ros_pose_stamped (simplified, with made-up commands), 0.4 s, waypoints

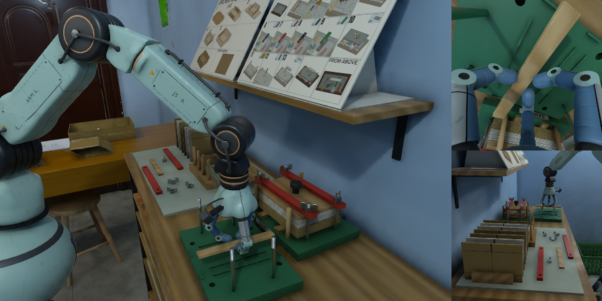R 277 -474 68, 0 1 -100, 39 92 1, 21, tips 0 -22 132, 13 10 130, -13 10 131. Base. Camera -143 -899 513, 64 68 -35, 72 -70 -4
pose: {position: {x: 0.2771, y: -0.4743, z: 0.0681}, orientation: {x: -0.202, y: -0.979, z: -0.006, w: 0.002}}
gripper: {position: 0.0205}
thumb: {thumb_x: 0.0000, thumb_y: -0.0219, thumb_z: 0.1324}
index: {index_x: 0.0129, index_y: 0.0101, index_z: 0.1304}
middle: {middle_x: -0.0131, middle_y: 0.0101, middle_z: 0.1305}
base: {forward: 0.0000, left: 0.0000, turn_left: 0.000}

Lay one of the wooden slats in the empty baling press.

pose: {position: {x: 0.2701, y: -0.4903, z: 0.0515}, orientation: {x: -0.201, y: -0.980, z: -0.002, w: 0.001}}
gripper: {position: 0.0056}
thumb: {thumb_x: 0.0000, thumb_y: -0.0169, thumb_z: 0.1300}
index: {index_x: 0.0111, index_y: 0.0068, index_z: 0.1285}
middle: {middle_x: -0.0112, middle_y: 0.0068, middle_z: 0.1285}
base: {forward: -0.0001, left: -0.0001, turn_left: 0.000}
